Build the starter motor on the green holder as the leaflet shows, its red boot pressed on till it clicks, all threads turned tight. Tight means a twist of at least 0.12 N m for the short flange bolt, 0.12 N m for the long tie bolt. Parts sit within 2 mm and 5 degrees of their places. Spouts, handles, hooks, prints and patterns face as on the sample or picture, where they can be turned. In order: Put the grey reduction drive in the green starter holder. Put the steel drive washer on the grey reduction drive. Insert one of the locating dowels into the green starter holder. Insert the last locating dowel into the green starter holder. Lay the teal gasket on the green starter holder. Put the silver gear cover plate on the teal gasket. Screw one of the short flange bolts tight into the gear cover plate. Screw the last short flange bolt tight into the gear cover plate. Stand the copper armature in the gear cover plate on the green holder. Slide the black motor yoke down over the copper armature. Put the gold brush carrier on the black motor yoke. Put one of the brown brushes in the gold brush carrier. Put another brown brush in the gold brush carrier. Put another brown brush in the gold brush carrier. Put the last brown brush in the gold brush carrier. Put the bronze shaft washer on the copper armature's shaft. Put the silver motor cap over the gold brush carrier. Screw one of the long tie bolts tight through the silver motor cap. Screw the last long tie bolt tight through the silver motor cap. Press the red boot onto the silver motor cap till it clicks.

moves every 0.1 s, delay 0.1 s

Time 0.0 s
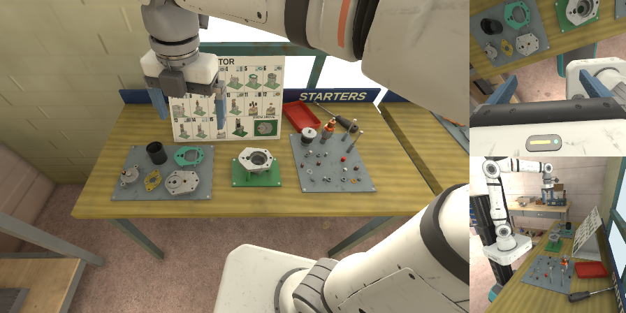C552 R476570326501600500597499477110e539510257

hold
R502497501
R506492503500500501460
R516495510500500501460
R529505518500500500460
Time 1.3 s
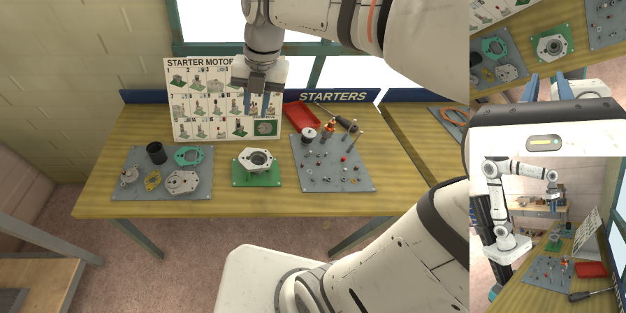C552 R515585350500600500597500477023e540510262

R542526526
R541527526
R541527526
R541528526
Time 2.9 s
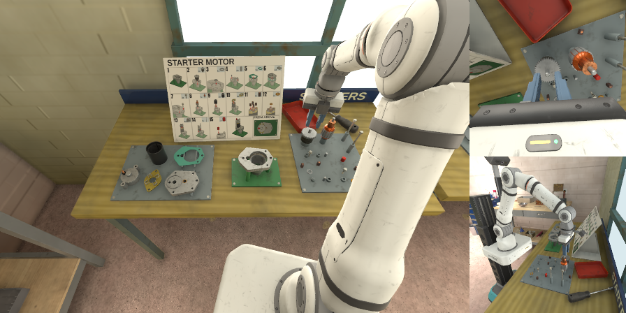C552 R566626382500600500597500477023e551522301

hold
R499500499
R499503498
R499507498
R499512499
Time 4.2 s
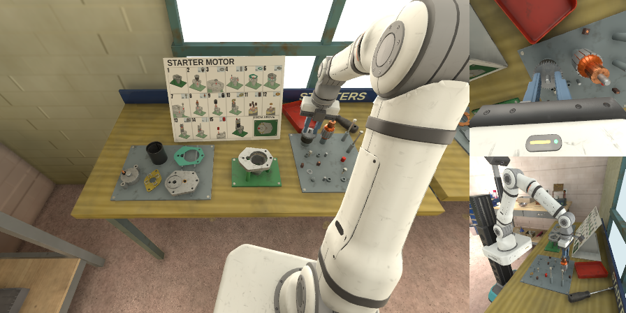C552 R566633381500600500597500477023e552524304

hold
hold
hold
hold
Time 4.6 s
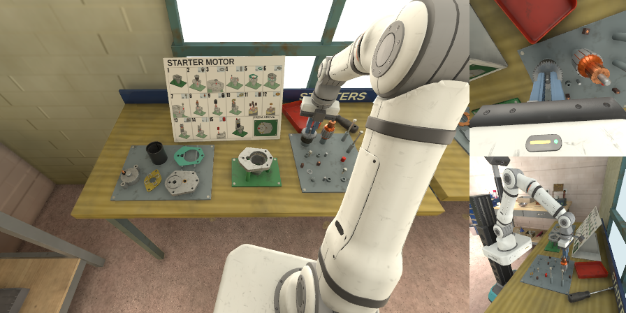C552 R566633381500600500597500477009e552524304

hold
R500496500
R500491500
R500484500
R499478499
R493473495
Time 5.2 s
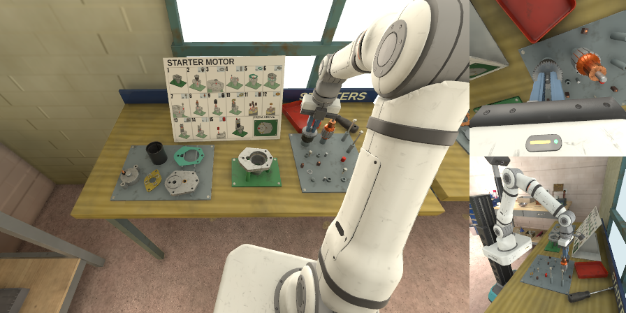C552 R566629381500600500597500477009e551523302

R484472489
R473473482
R465475477
R461477474
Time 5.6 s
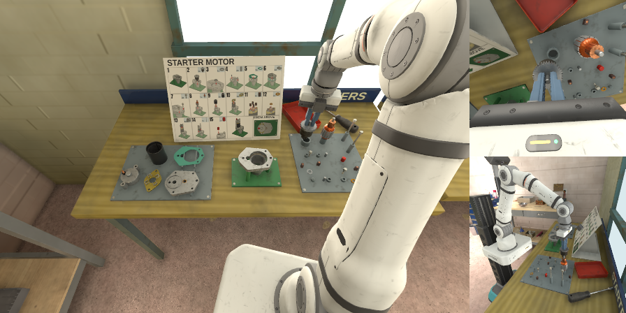C552 R557619376500600500597500477009e546517291

R459479473
R458482472
R457484472
R457487472
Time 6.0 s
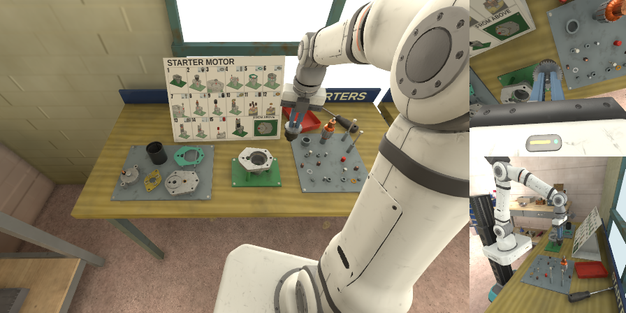C552 R540611364501600500597499477009e541513278

R458490472
R461494474
R466498477
R475504484
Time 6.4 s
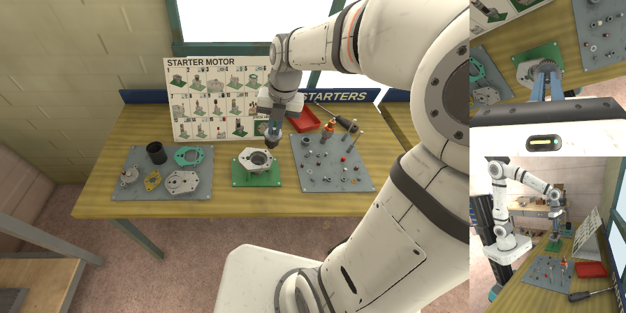C552 R523608353501600500597499477009e539511268

R484508490
R493507496
R498504498
hold
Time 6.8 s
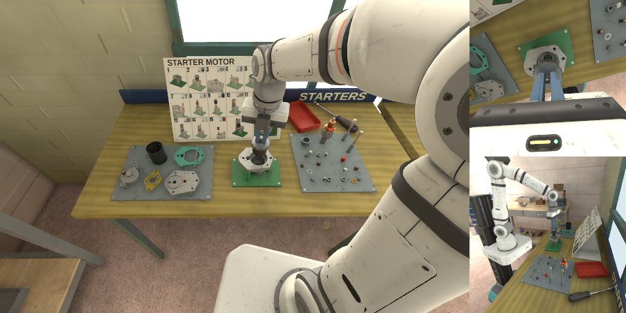C552 R517611349501600500597499477009e538511268

hold
hold
R500502500
R500505500
R501507500
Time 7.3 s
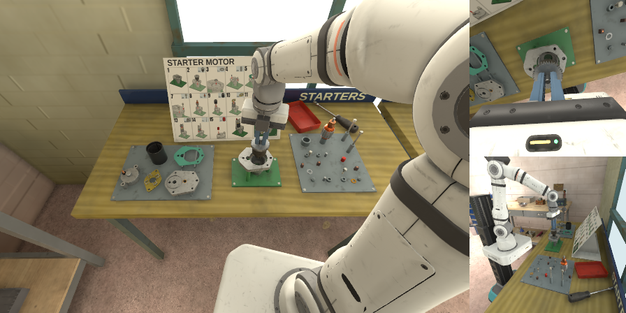C552 R517612349500600500597500477009e538511269

R501508499
R500513499
R500518500
R500521500
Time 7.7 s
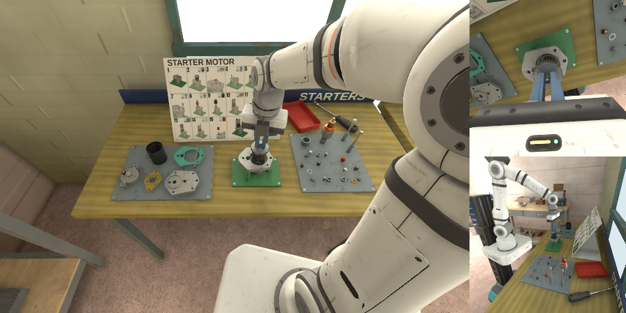C552 R517618349500600500597500477009e537512272

R500522500
R500520500
R500516500
R500511500
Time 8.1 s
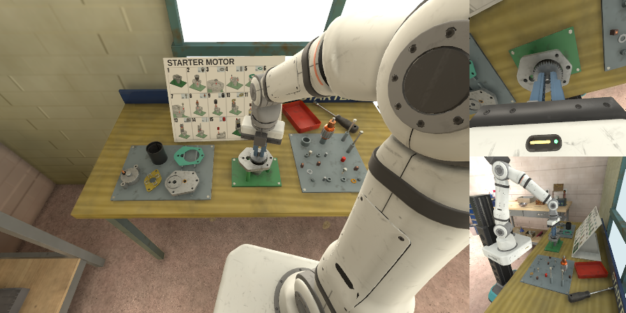C552 R517628349500600500597500477009e536513277

R500507500
R500503500
hold
hold
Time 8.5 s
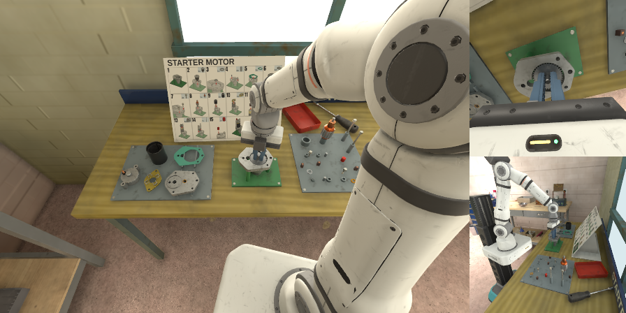C552 R517630349500600500597500477009e536513279

R500499500
R500500500500500500510
hold
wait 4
R500497500
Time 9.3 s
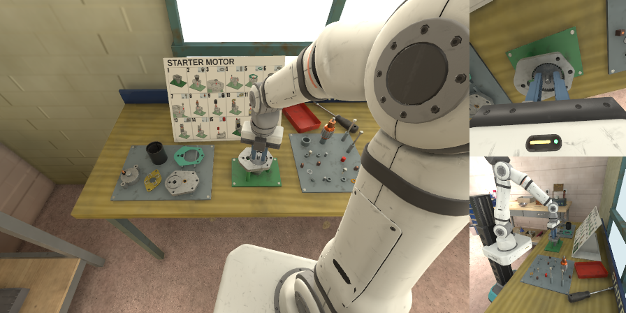C552 R517630349500600500597500477019e536513278

R500494499
R500489499
R501485500500499500513
R509484500500496500500
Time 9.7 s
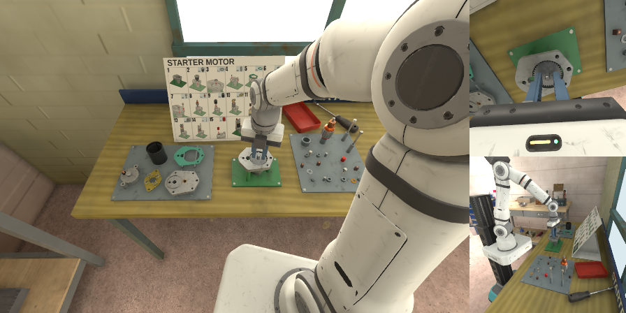C552 R517626349500600500598500478021e536512276

R519486499500493500500
R533494499500492500500
R544503499500491499500
R549510500500492499500
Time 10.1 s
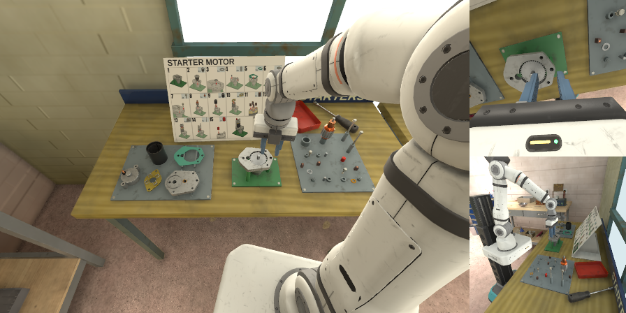C552 R530623349500600500599500489032e540512272

R549514499500492500500
R549518499500493500500
R547521500500493499500
R543525500500493499500
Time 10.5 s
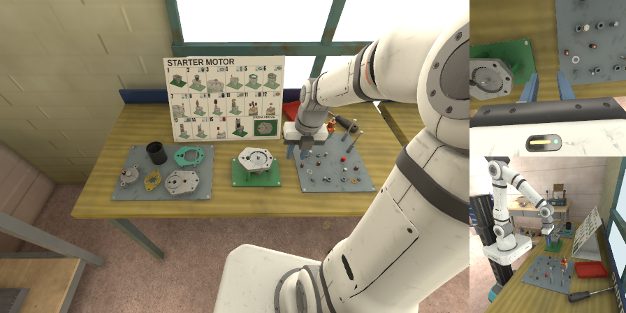C552 R550631348500600500600500500032e544512276

R537527499500492499500
R527527499500492499500
R516525500500494499500
R507518500500497499500
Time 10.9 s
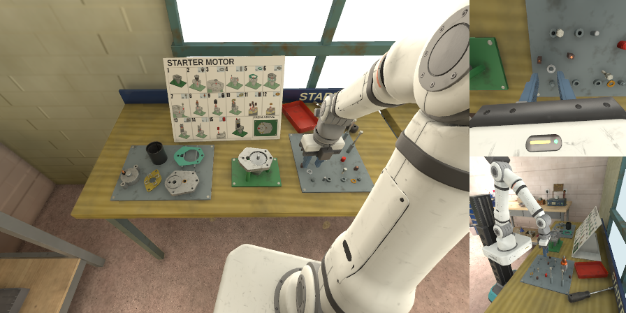C552 R562642348500600500599500511032e549515285

R502510500
R500505500
R500503500
R500502500
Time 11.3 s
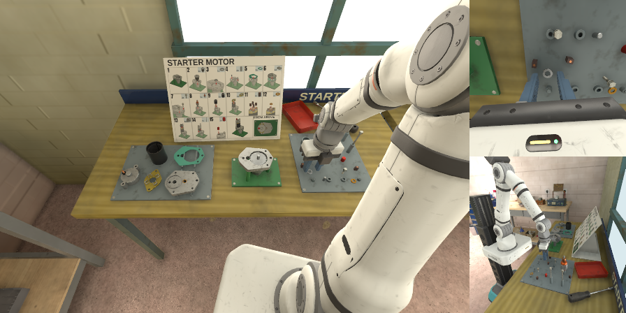C552 R563645348501600500599499512032e550516288

hold
hold
hold
R500503500
R500507501500499500500
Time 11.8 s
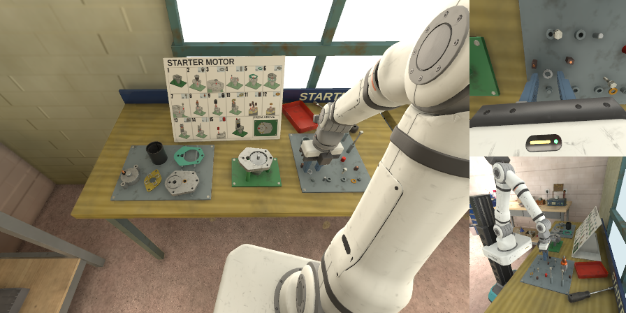C552 R563646348501600500599499512032e550516288

R500509501
R500508500
hold
hold
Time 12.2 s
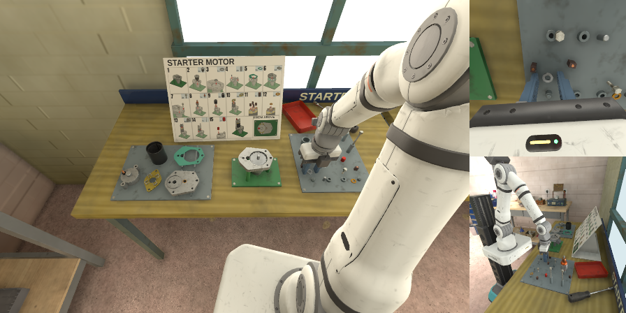C552 R563649348501600500599499513032e550517291

hold
R500501500500500500468
hold
hold
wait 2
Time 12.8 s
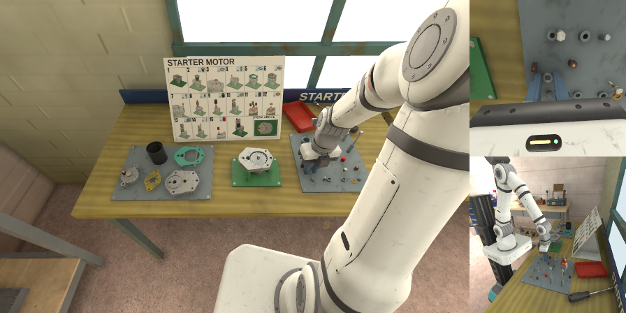C552 R563649348500600500599500513018e550517291

R500501500500500500500
hold
hold
R500497500
R500494500
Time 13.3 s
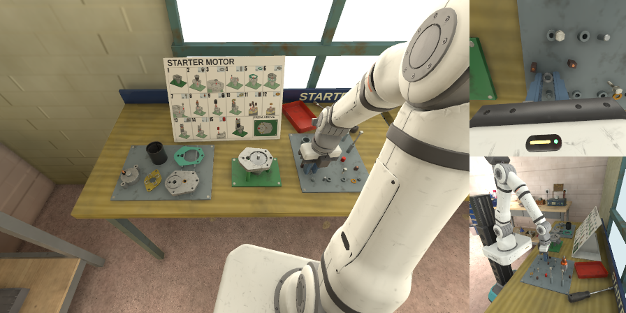C552 R563648348500600500599500513018e550517290

R500488500
R499483500
R493478500
R484474500
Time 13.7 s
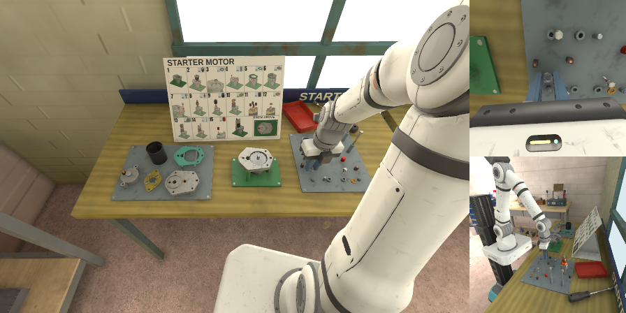C552 R562642348500600500599500512018e549515285

R472471500
R462470500
R456472501
R453474501
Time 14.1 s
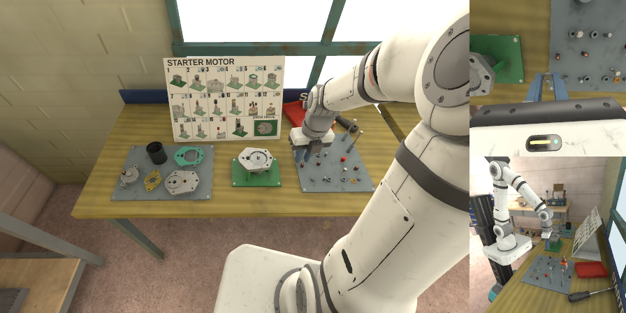C552 R547629348501600500599499512018e543512276

R451478501
R450481501
R453487501
R459493500
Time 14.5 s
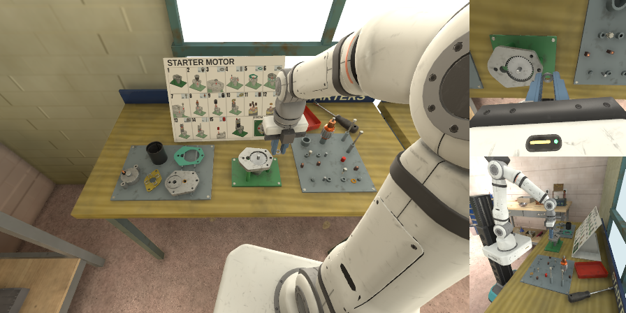C552 R526621349501600500599499512018e539511272

R470501501
R480508501
R490509501
R497505500
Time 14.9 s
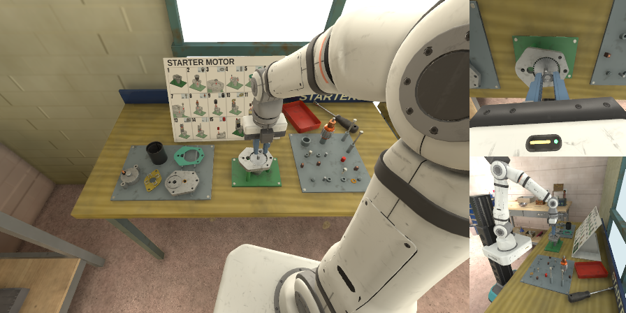C552 R517623349501600500599499512018e537512274

hold
hold
R500501500
hold
hold
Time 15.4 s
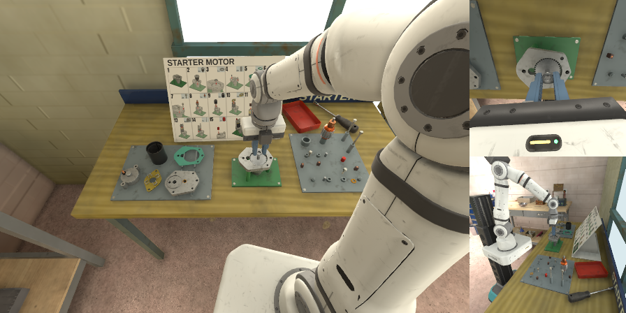C552 R517624349501600500599499512018e537512275

R500502500
R500505500
R500508500499500500500
R500509499
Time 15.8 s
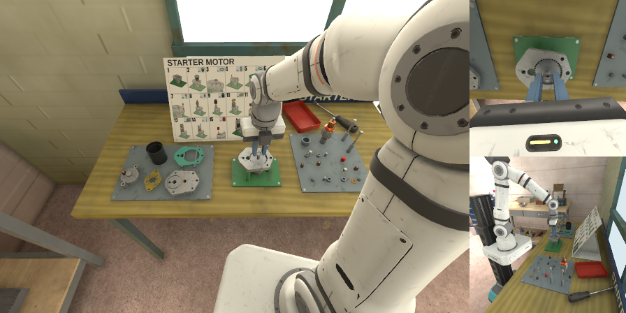C552 R517625349501600500599499512018e536512276

R500509500
R500509500
R500509500
R500507500
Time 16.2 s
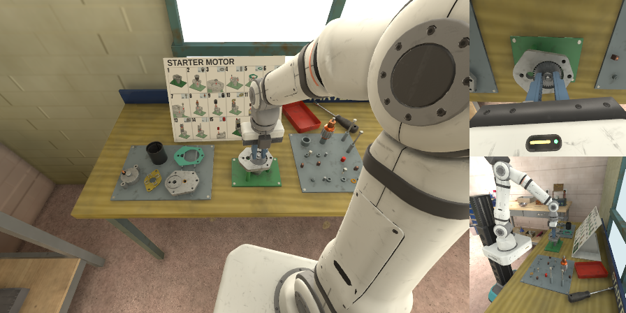C552 R517629349501600499599499512018e536513278

R500504500
hold
hold
R500500500500500500510
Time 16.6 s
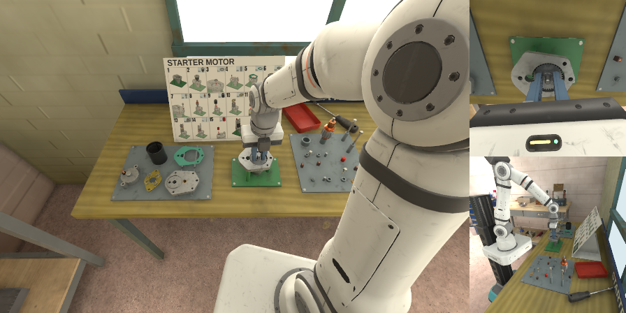C552 R517631349501600499599500512018e535513279

R500500500500500500506
hold
hold
hold
hold
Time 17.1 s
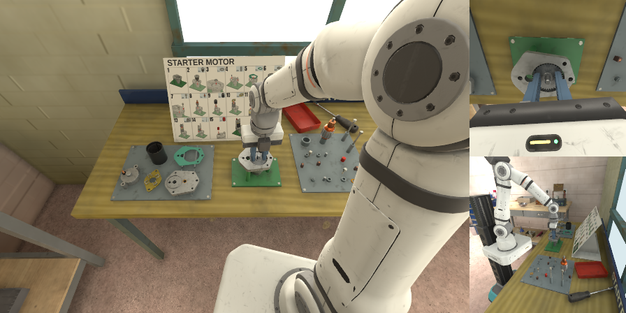C552 R517631349501600499599500512024e535513279

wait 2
R500497500
R500493500
R500488499
R502485499500500500497
R510483498
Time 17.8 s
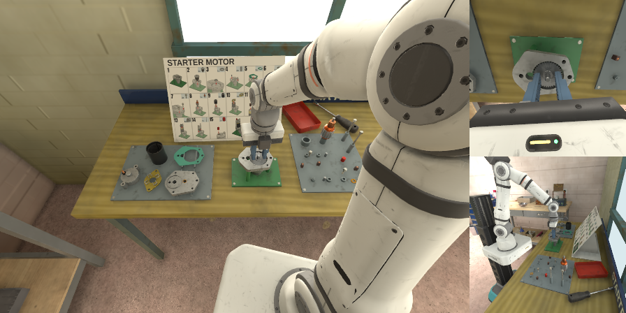C552 R517627349501600499599500512024e536512276

R521485497
R534493494
R544500493
R549505492
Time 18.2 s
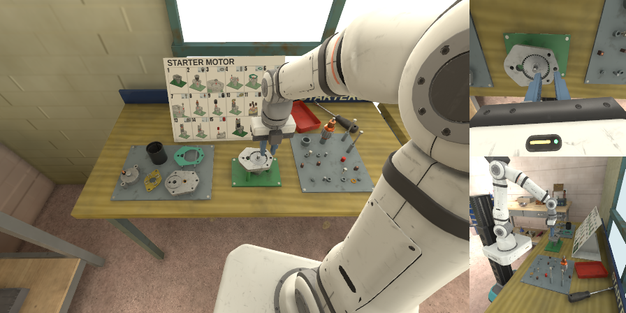C552 R528623347500600499599500512021e540511271

R550509491
R549513491
R549515492501500499500
R549517492
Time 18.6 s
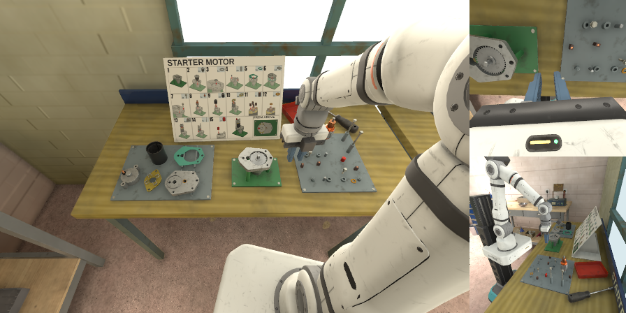C552 R549627343500600499599500512021e544511270

R547518493
R541520494
R534521494
R524520496
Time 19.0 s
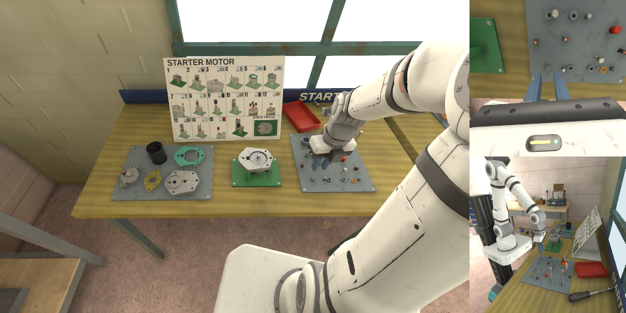C552 R567635340500600500599500512021e549512276

R514517498
R506511499
R502506499
hold
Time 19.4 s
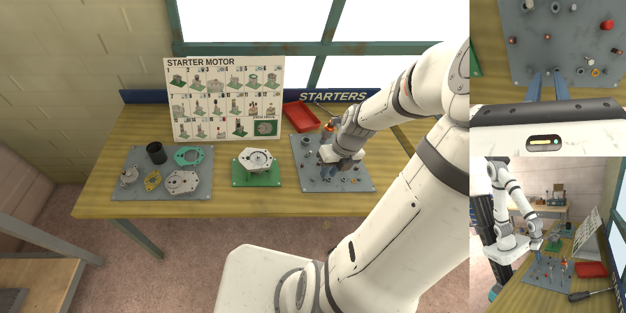C552 R573641339500600500599500513021e552514280

hold
hold
R499504500
R500508501
R500509501
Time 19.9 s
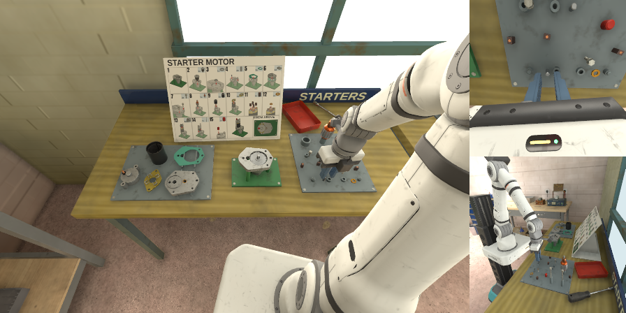C552 R573642339500600500599500513021e552514281

R500507500
R500506500
R500504500
R500502500
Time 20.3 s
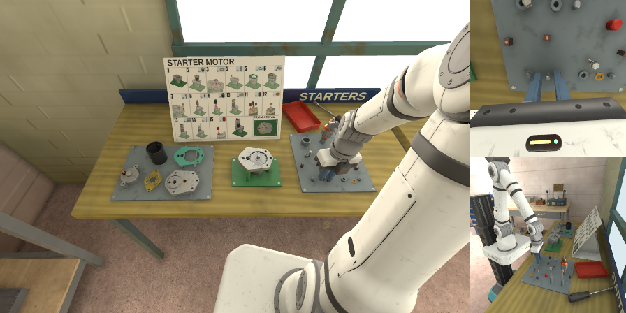C552 R573646339500600500599500513021e553515283

hold
R500500500500500500479
hold
hold
hold
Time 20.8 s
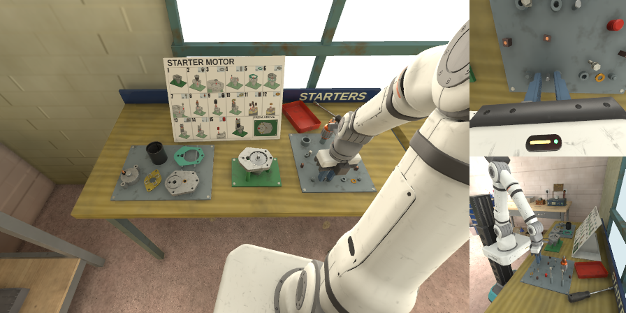C552 R573646339500600500599500513017e553515283

hold
hold
hold
hold
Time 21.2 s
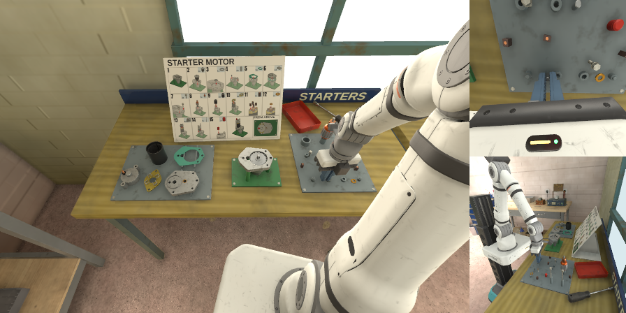C552 R573646339500600500599500513006e553515283

R500494500
R499487500
R492479501
R482473503
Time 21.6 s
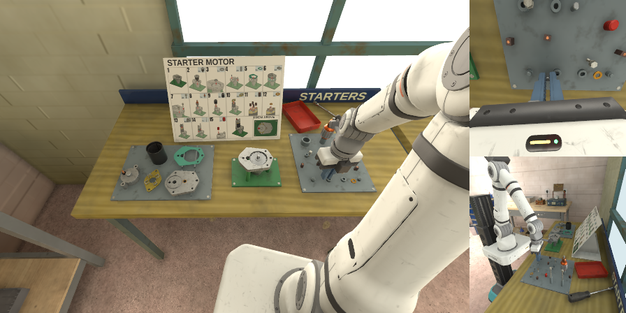C552 R571641340500600500599500512006e551514279

R470470506
R461471508
R455474509
R453476509
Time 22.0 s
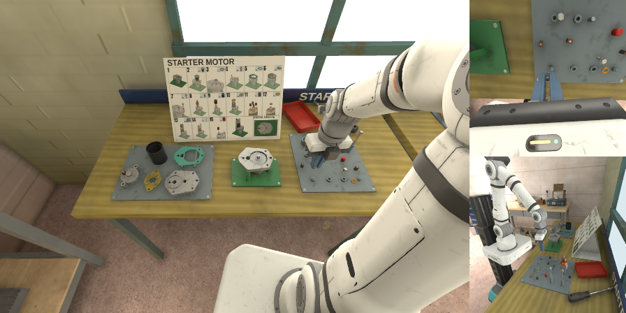C552 R556629343501600500599499512006e545511271

R452479510
R452483510
R454488509
R459494508
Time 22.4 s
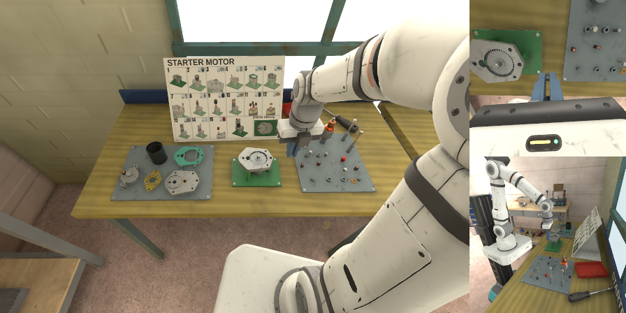C552 R536621347501600500599499512006e541511269

R470502507
R481509504
R491509502
R497505501
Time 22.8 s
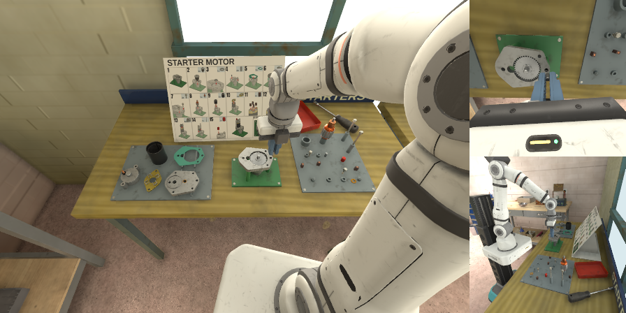C552 R527623349501600500599499512006e539512273

hold
hold
hold
R501503500
R501506500
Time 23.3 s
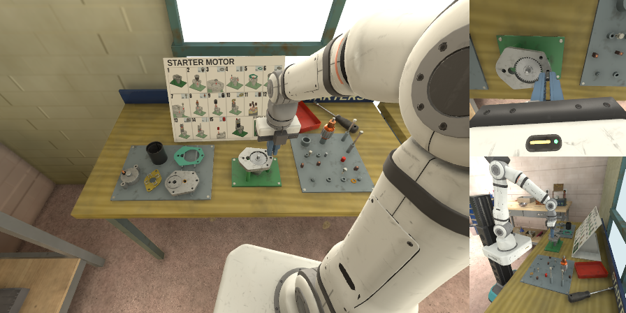C552 R527624349501600500599499512006e539512273

R500508500
R500509500501500500500
R500510500
R500511500
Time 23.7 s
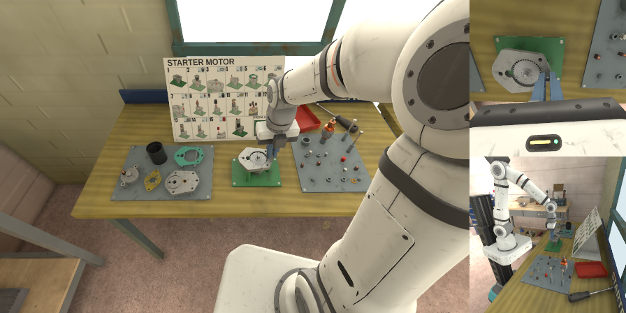C552 R527628349501600501599499512006e539512275

R500512500
R500514500
R500513499
R500511499
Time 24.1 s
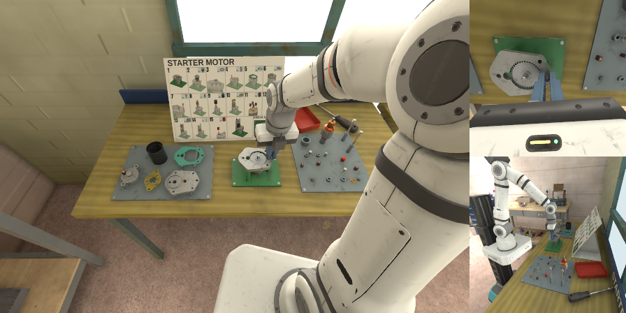C552 R527630349501600501599499512007e538512277

hold
hold
R500507499
R500504499
R500502499
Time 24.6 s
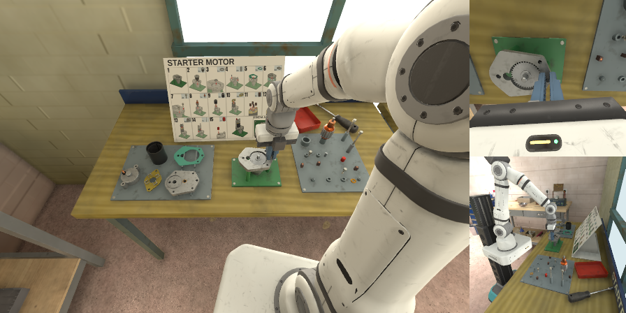C552 R527629349500600501599499512007e538512276

R500500499499500499510
R500500499499500499507
hold
hold
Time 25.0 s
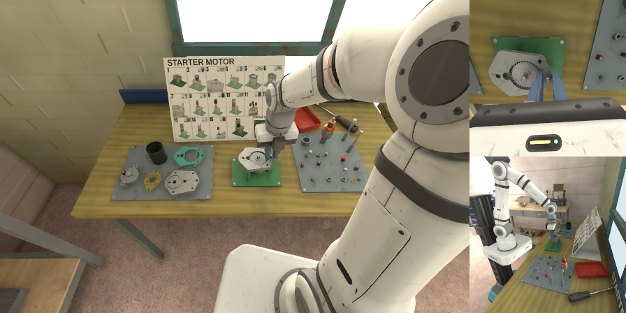C552 R527629349501600500599499512013e538512276

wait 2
R500496500
R500492500
R500491500
R500492500
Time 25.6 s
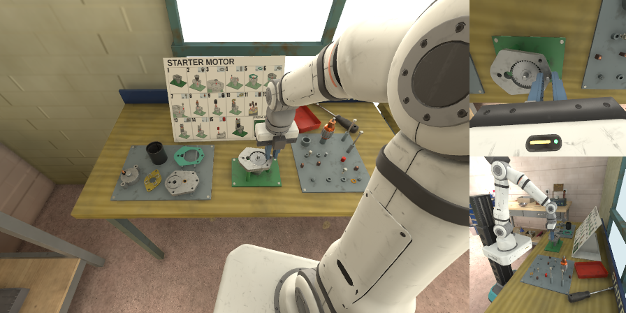C552 R527627349501600500599499512014e539512275

hold
hold
hold
R500500500500500500487
hold
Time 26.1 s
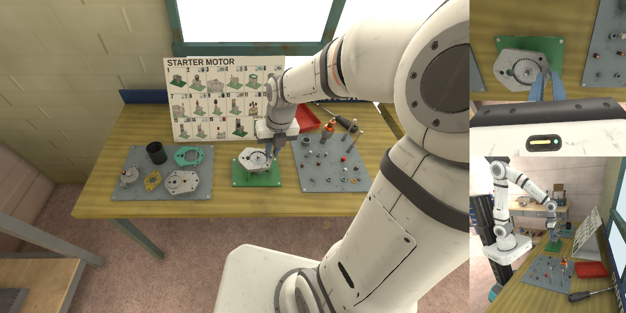C552 R527626349501600500599499512014e539512274

hold
hold
R500502500
R500504500500500501500
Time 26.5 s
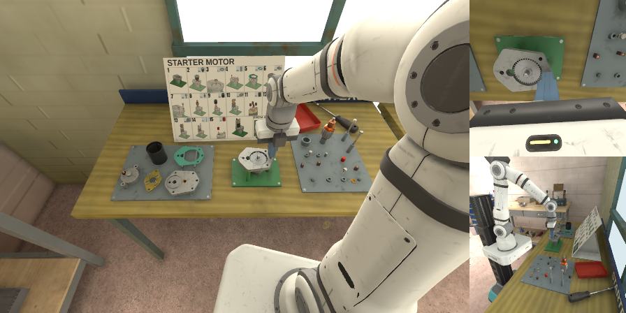C552 R527626349501600500599499512000e539512274

R500507500
R501508500
R501511500
R500514500
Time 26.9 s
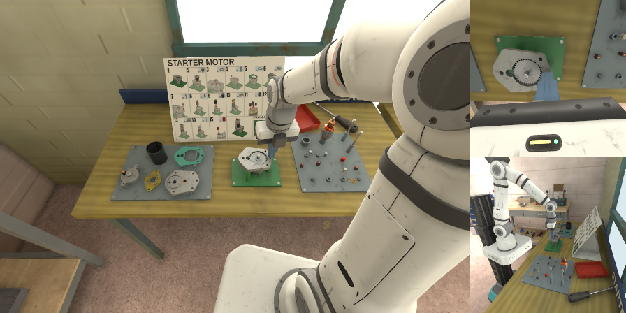C552 R527627349500600501599499512000e539512275

R500515500
hold
hold
R500510500
R500507500
